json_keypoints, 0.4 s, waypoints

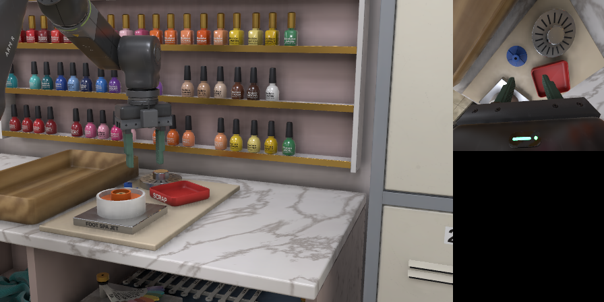R 646 188 97, 0 0 -100, 88 -48 0, 56. Base. Camera -202 -587 367, 81 54 -22, 55 -83 0
{"arm": {"points": [645.9, 187.2, 217.0, 613.1, 205.9, 97.0, 679.7, 169.6, 97.1]}, "base": [0.0, 0.0, 0.000]}

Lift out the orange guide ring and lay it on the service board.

{"arm": {"points": [556.1, 150.0, 215.4, 539.8, 183.5, 95.4, 571.8, 116.5, 95.3]}, "base": [-0.1, 0.0, 0.000]}
